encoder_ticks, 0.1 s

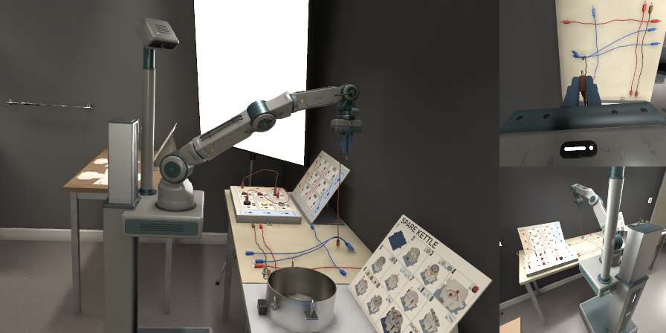R joints 14 50 43 34 -46 102 -89, 709 -60 397, 3 -22 -98, -99 -10 -1, 11. Torso joints 559. Base. Camera 169 -1601 683, 11 97 -23, 99 -9 7
2203,2622,2542,2437,1526,3212,1036,11,559,0,0,2048

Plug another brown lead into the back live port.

2194,2562,2566,2439,1588,3279,1096,0,559,0,0,2048
